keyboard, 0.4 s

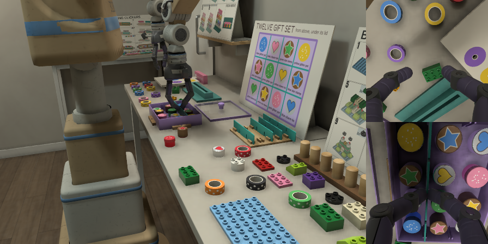R -26 321 1080, 0 100 0, -96 0 -27, 0, tips 0 -7 145, 0 7 146. L -106 242 1450, 0 100 0, 44 0 90, 38, tips 0 27 146, 0 -27 147. Base. Camera 363, -2 33 94, 100 5 0

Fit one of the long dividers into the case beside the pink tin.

R> f6 thumb 0 -8 4 index 0 13 7
